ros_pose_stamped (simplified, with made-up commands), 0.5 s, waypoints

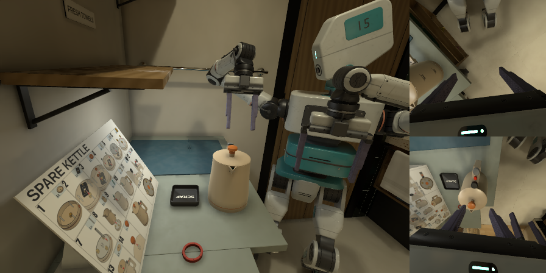R 411 -300 1067, 42 15 -90, -34 94 0, 70. L 439 -37 981, 0 0 -100, 0 100 0, 128. Base. Camera 1043 -163 1261, -86 -36 -35, -40 91 5
right_pose: {position: {x: 0.4115, y: -0.2996, z: 1.0671}, orientation: {x: -0.166, y: 0.959, z: 0.038, w: 0.224}}
right_gripper: {position: 0.0701}
left_pose: {position: {x: 0.4391, y: -0.0372, z: 0.9810}, orientation: {x: 0.000, y: -1.000, z: 0.000, w: 0.000}}
left_gripper: {position: 0.1280}
base: {forward: 0.0000, left: 0.0000, turn_left: 0.000}

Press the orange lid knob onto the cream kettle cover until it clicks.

right_pose: {position: {x: 0.3328, y: -0.2864, z: 1.0791}, orientation: {x: -0.166, y: 0.960, z: 0.039, w: 0.222}}
left_pose: {position: {x: 0.4393, y: -0.0374, z: 0.9809}, orientation: {x: 0.000, y: -1.000, z: 0.000, w: 0.000}}
